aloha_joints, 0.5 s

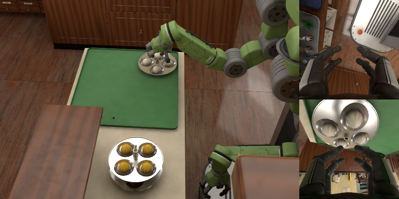R joints -6 -13 54 85 93 135 93, 516 -298 909, 28 -55 -79, 90 45 0, 26, tips 18 -21 147, 18 21 147, -18 21 147, -18 -21 147. L joints -4 -35 3 106 26 -89 50, 213 187 560, 0 0 -100, -94 -34 0, 39, tips 18 27 147, 18 -27 147, -18 -27 147, -18 27 147. Torso joints 643. Base. Camera 397 997 1889, 8 -70 -71, -99 -12 1
[-0.076, -0.604, 0.059, 1.843, 0.455, -1.545, 0.874, 0.31, 0.018, 0.027, 0.147, 0.018, -0.027, 0.147, -0.018, -0.027, 0.147, -0.018, 0.027, 0.147, -0.103, -0.234, 0.938, 1.482, 1.626, 2.350, 1.620, 0.20, 0.018, -0.021, 0.147, 0.018, 0.021, 0.147, -0.018, 0.021, 0.147, -0.018, -0.021, 0.147, 0.643, 0.000, 0.000, 0.000]

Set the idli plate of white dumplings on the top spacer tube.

[-0.076, -0.603, 0.059, 1.843, 0.454, -1.545, 0.875, 0.31, 0.018, 0.028, 0.147, 0.018, -0.028, 0.147, -0.018, -0.028, 0.147, -0.018, 0.028, 0.147, -0.070, -0.220, 0.917, 1.477, 1.635, 2.333, 1.636, 0.21, 0.019, -0.020, 0.147, 0.018, 0.020, 0.147, -0.018, 0.021, 0.147, -0.018, -0.021, 0.147, 0.643, 0.000, 0.000, 0.000]
